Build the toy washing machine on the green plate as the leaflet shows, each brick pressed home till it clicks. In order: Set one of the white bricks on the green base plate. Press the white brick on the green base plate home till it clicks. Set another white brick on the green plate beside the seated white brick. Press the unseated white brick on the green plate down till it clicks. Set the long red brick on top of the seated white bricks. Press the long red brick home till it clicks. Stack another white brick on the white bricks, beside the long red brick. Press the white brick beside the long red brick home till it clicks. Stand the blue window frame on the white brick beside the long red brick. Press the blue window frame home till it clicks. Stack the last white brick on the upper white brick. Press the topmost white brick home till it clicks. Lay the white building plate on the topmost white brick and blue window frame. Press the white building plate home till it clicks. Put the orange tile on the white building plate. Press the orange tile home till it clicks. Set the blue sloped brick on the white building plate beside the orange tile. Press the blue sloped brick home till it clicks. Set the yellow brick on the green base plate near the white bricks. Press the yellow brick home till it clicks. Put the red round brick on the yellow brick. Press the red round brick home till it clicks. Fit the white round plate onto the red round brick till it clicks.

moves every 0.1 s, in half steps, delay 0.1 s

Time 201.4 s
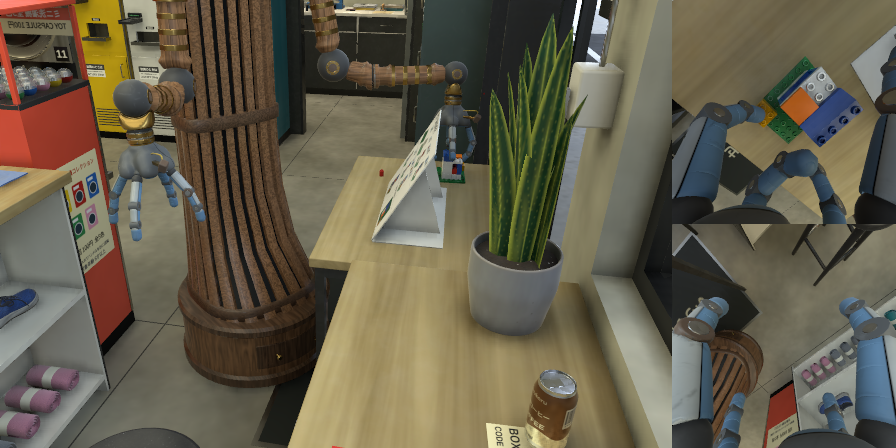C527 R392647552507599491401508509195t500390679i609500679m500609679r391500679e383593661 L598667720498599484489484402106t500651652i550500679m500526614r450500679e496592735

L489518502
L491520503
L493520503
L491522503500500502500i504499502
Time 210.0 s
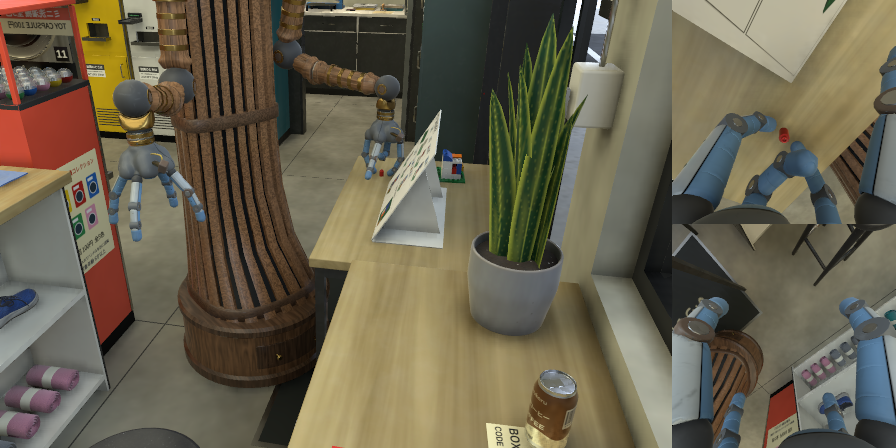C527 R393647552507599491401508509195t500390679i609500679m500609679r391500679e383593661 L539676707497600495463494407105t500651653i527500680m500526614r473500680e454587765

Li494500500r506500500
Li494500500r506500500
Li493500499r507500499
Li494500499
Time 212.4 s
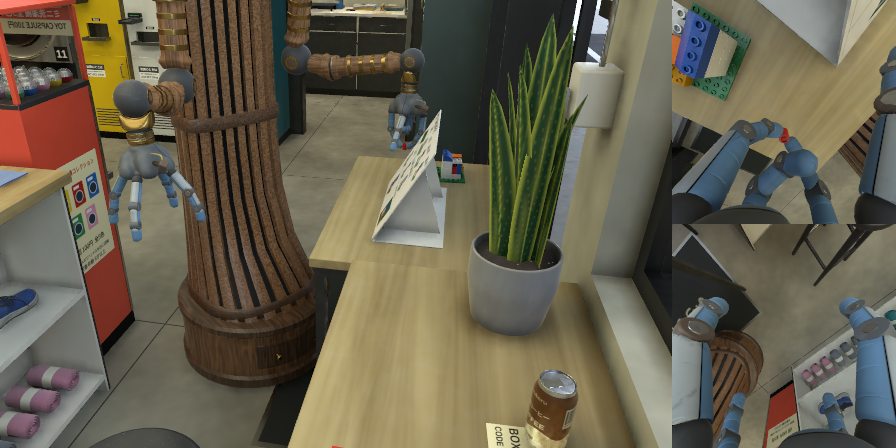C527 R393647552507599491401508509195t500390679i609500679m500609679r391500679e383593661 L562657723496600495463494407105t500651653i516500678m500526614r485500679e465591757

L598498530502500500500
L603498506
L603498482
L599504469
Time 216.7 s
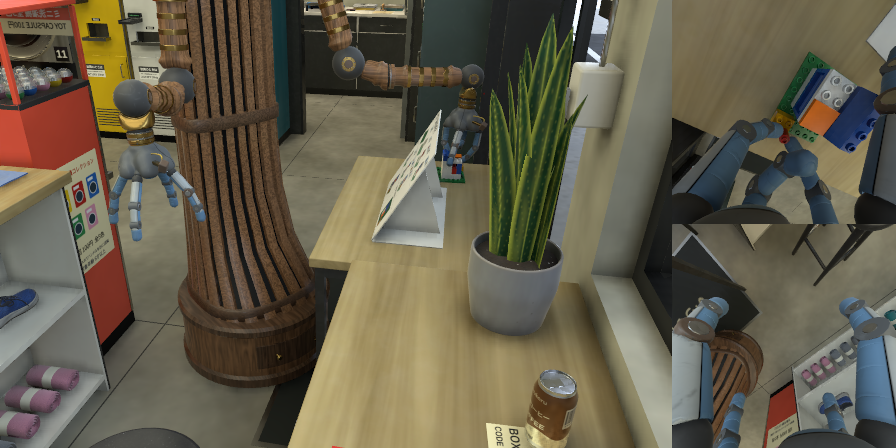C527 R393647552507599491401508509195t500390679i609500679m500609679r391500679e383593661 L607669722493600496463494407105t500651653i515500678m500526614r485500679e509588726

L498500502i499500501r501500500
Li497499501
Li495499500r502501499
Lr504501498
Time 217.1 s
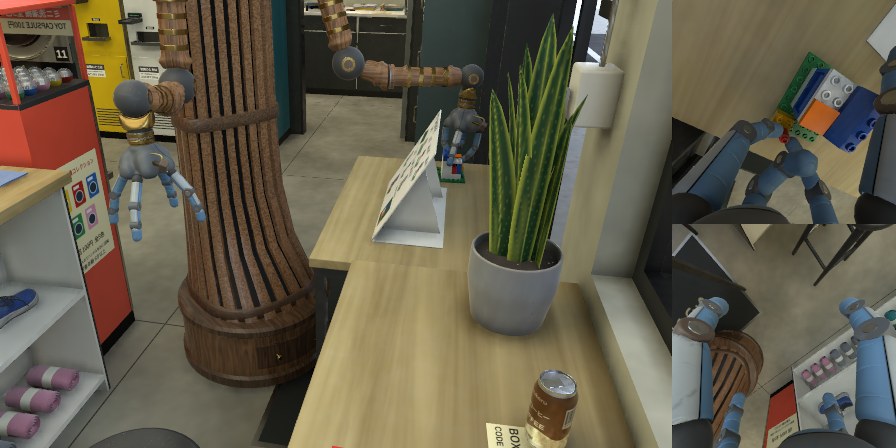C527 R393647552507599491401508509195t500390679i609500679m500609679r391500679e383593661 L607669722493600496463494407105t500651653i515500679m500526614r484500680e509588726

L498502502r506501497
Li506499501r496501500
Lr494501500
hold
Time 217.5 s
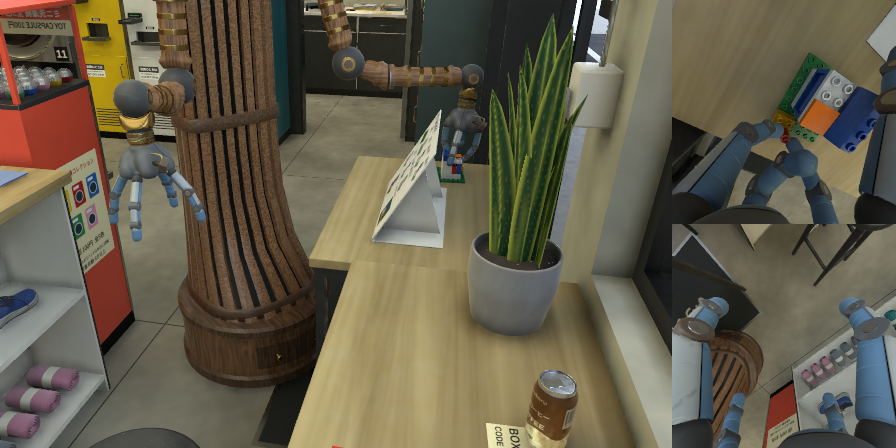C527 R393647552507599491401508509195t500390679i609500679m500609679r391500679e383593661 L607669722493600496463494407105t500651653i515500679m500526614r481500680e509588726

Li506499500r494500501
Li506500500r498499501
Li506500500r500499500
Li509500503r502499500
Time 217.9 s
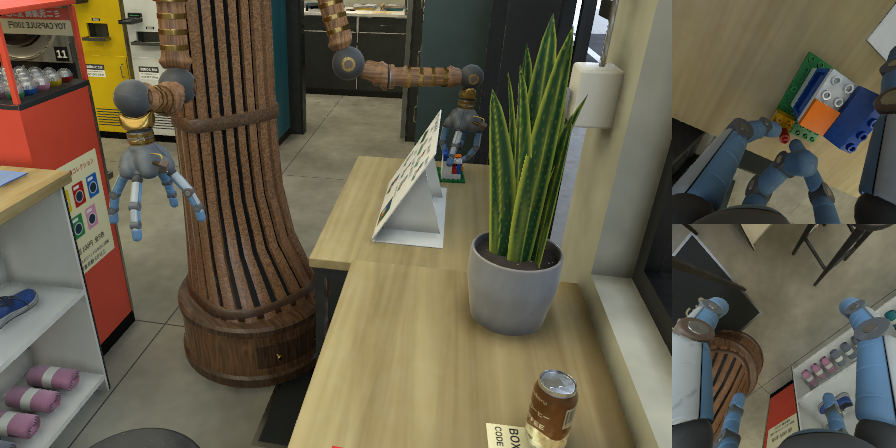C527 R393647552507599491401508509195t500390679i609500679m500609679r391500679e383593661 L607669722493600496463494407105t500651653i519500678m500526614r476500681e509588726

Li511501505
Li508501504
Li505501503
hold
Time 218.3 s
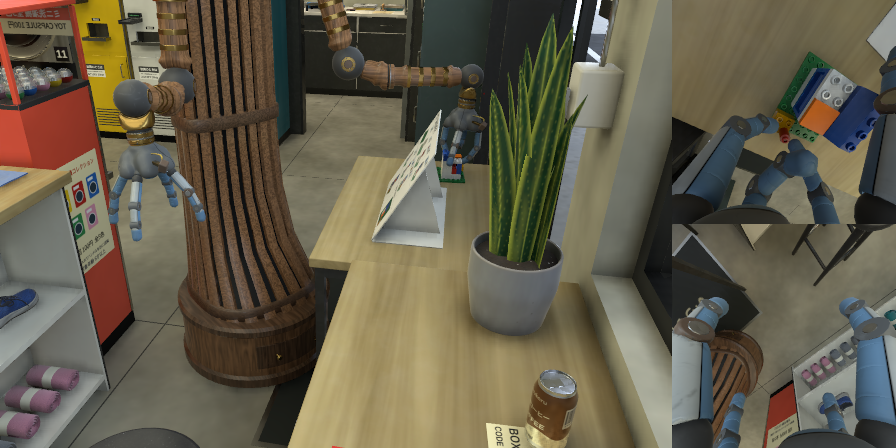C527 R393647552507599491401508509195t500390679i609500679m500609679r391500679e383593661 L607669722493600496463494407105t500651653i526500681m500526614r478500681e509588726

Li498500499r499500499
Li497499498
L498496502
L498490502i499500499r498500499
L498482500i500500499
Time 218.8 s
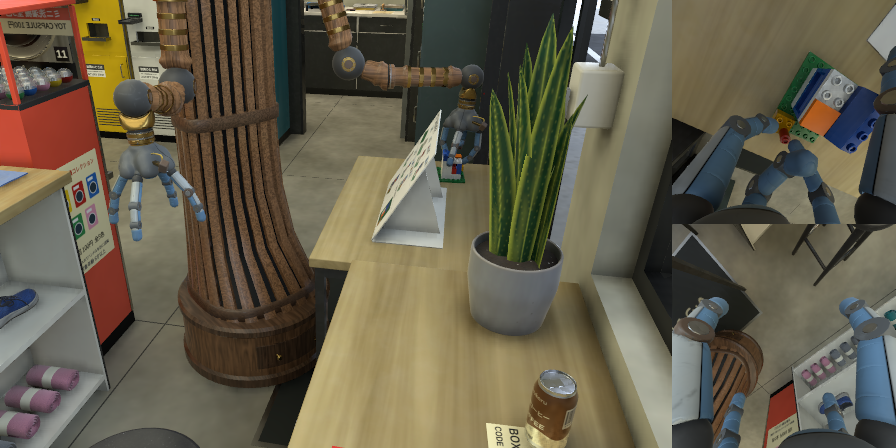C527 R393646552507599491401508509195t500390679i609500679m500609679r391500679e383593661 L607669722493600496463494407105t500651653i524500680m500526614r477500680e509588726

L498476500
L496474499i501500500
L496480499i501500500
hold
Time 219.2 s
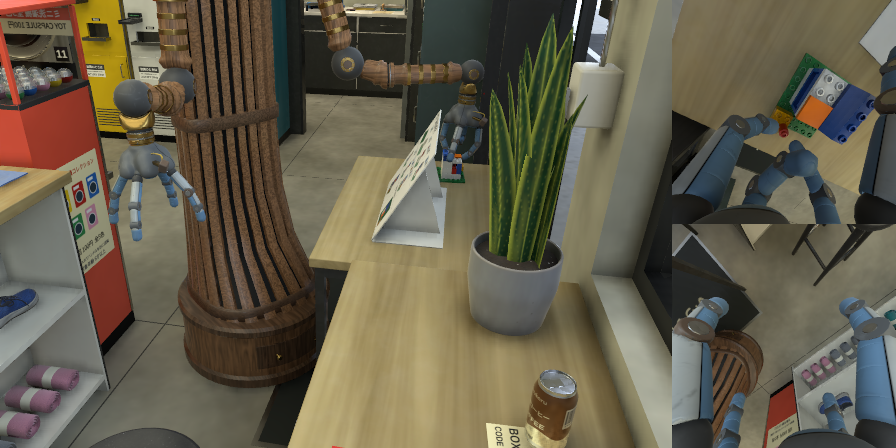C527 R393647552507599491401508509195t500390679i609500679m500609679r391500679e383593661 L607665722493600496463494407105t500651653i524500679m500526614r476500679e508588727

hold
hold
Li494500500r506500500
hold
Li494500500r506500500
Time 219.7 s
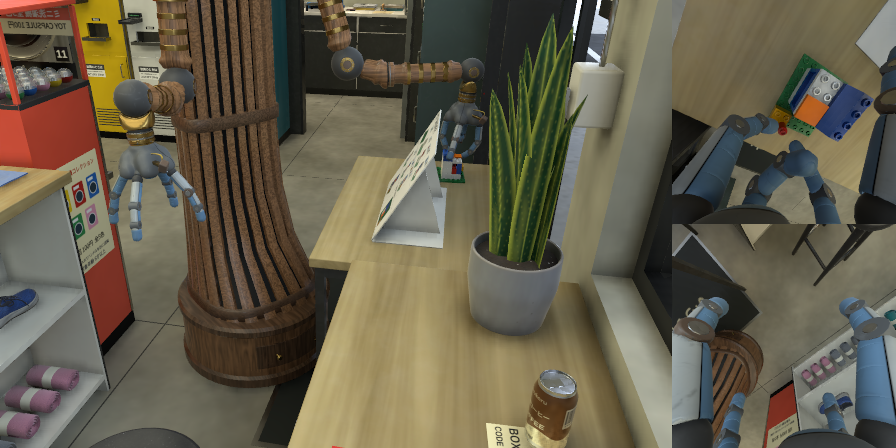C527 R393647552507599491401508509195t500390679i609500679m500609679r391500679e383593661 L607664721493600496463494407105t500651653i524500679m500526614r476500679e508588726

Li494500500r506500500
Li494500499r506500499
Li494500499r506500499
Li496500500r504500500
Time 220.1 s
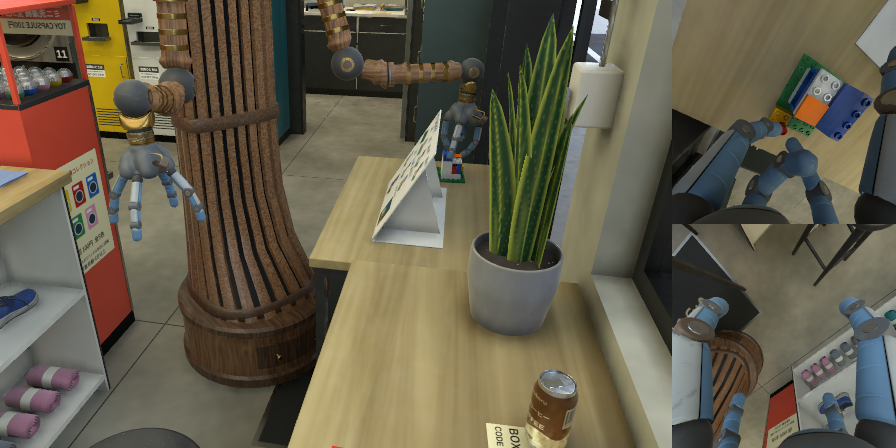C527 R393647552507599491401508509195t500390679i609500679m500609679r391500679e383593661 L607664721493600496463494407105t500651653i516500679m500526614r484500679e508588726

hold
hold
L500504500
L500510500
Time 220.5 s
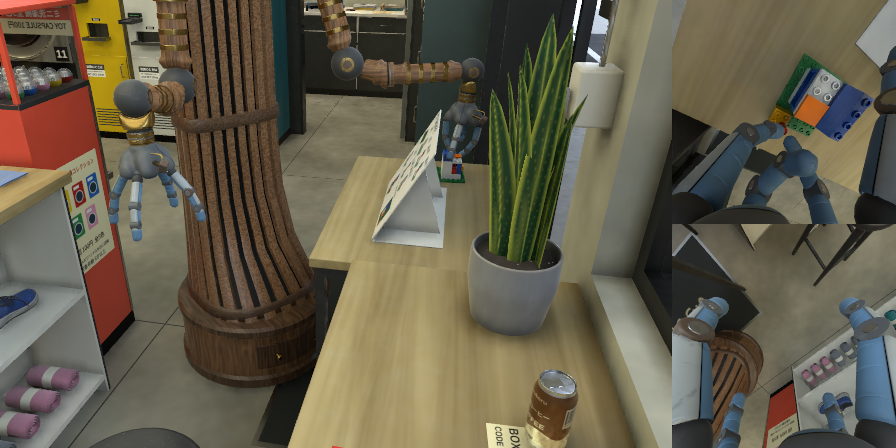C527 R393647552507599491401508509195t500390679i609500679m500609679r391500679e383593661 L607664721493600496463494407105t500651653i513500679m500526614r487500679e508588726

L498512502
L498512502
L498512502
L498512502
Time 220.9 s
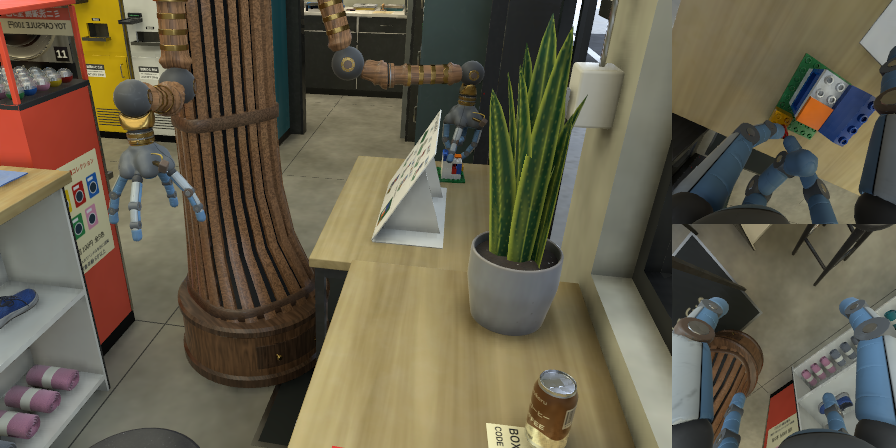C527 R393647552507599491401508509195t500390679i609500679m500609679r391500679e383593661 L607666721493600496463494407105t500651653i513500679m500526614r488500679e508588726

L498510502i499500499r500501499
L498508502i500499499
L498498502
L498484502i500498501r502500500
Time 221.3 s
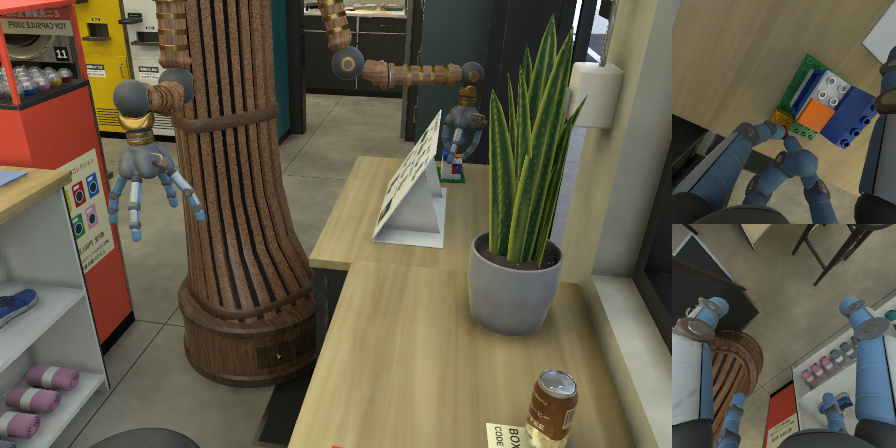C527 R392647552507599491401508509195t500390679i609500679m500609679r391500679e383593661 L607667721493600496463494407105t500651653i512500678m500526614r487500678e509588726

L498470502
L498460502i500500501r501499501
L496472501
Lr499500500
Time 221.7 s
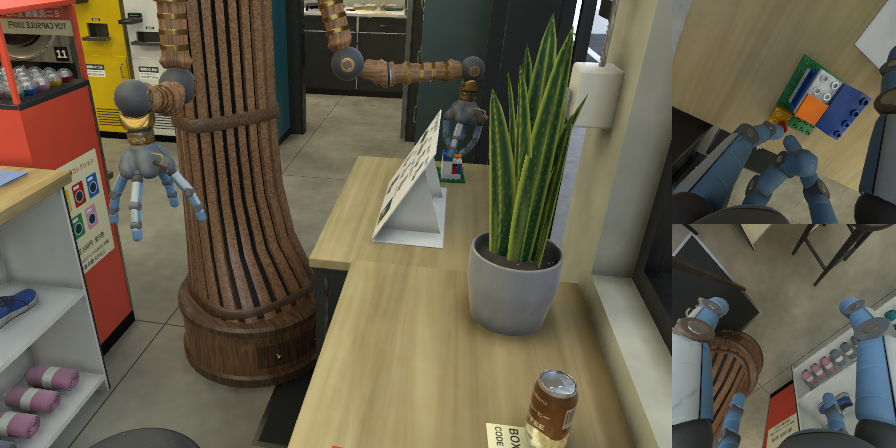C527 R393646552507599491401508509195t500390679i609500679m500609679r391500679e383593661 L607661721493600496463494407105t500651653i512499679m500526614r488500679e508588726

L500498500
hold
hold
hold
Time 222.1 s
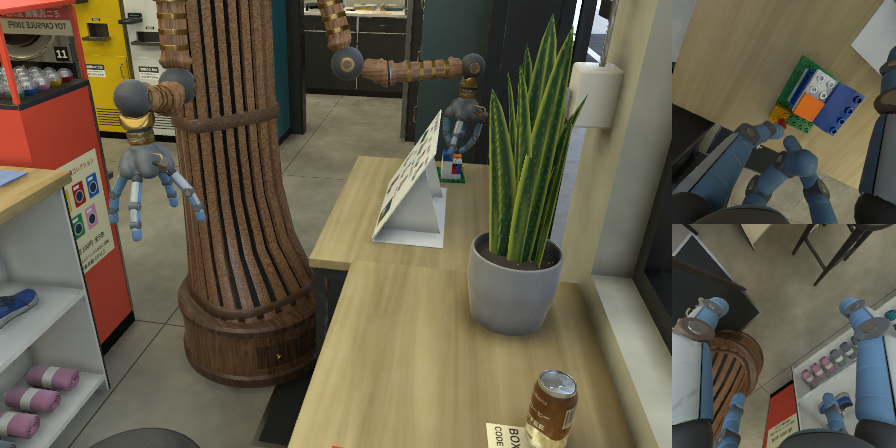C527 R393647552507599491401508509195t500390679i609500679m500609679r391500679e383593661 L607660721493600496463494407105t500651653i513499679m500526614r488500679e508588726

L487484514
L477472528
L464468542
L454468555
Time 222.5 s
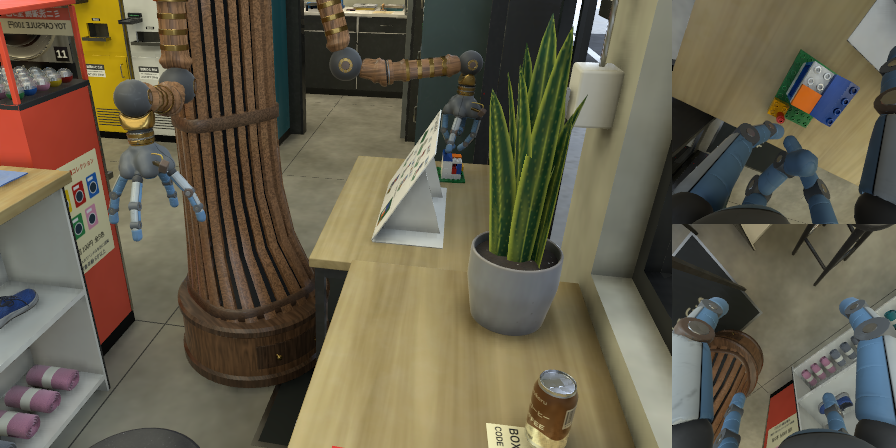C527 R393647552507599491401508509195t500390679i609500679m500609679r391500679e383593661 L605657724493600496463494407105t500651653i513499679m500526614r488500679e505589728

L448470562
L448474566
L450476562
L454478555
